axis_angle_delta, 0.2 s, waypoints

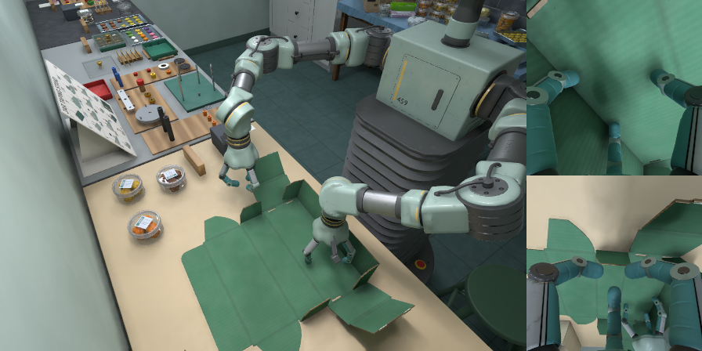R 587 -167 123, 1 9 -100, -85 52 4, 30, tips 0 -23 133, 20 11 133, -20 12 133. L 494 93 17, -1 0 -100, 99 -12 -1, 99, tips 0 58 147, 48 -29 147, -51 -29 147. Base. Camera 898 381 805, -39 -58 -72, -81 58 -2

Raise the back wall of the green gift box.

right position: 0.2 0.0 -0.1; rotation: 0.21 0.09 -0.97 0.2; gripper: 3.0; thumb: 0.0 0.0 0.0; index: 0.0 0.0 0.0; middle: 0.0 0.0 0.0
left position: -0.2 0.4 -2.0; rotation: -0.27 0.58 0.77 0.6; gripper: 8.4; thumb: 0.0 -0.5 0.1; index: -0.7 0.4 0.1; middle: 1.0 0.7 0.0
